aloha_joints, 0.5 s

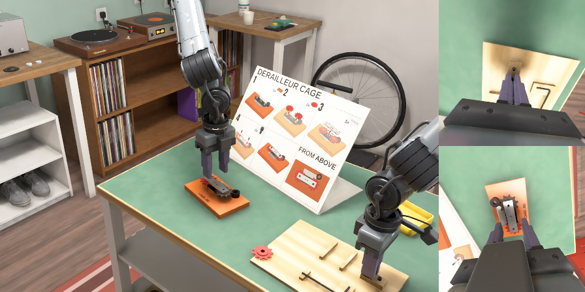R joints 53 5 -112 67 -53 -25 56, 346 -9 932, 0 0 -100, 100 9 0, 42. L joints -8 53 -42 81 -34 -29 4, 216 416 876, 0 0 -100, 96 27 0, 6. Torso joints 751. Base. Camera 830 819 1539, -45 -75 -49, -86 51 0
[-0.136, 0.925, -0.739, 1.411, -0.602, -0.510, 0.064, 0.06, 0.924, 0.080, -1.949, 1.173, -0.924, -0.440, 0.985, 0.44, 0.751, 0.000, 0.000, 0.000]

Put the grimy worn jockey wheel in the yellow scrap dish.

[-0.143, 0.938, -0.734, 1.433, -0.609, -0.514, 0.077, 0.17, 0.918, 0.073, -1.955, 1.156, -0.914, -0.434, 0.969, 0.36, 0.751, 0.000, 0.000, 0.000]
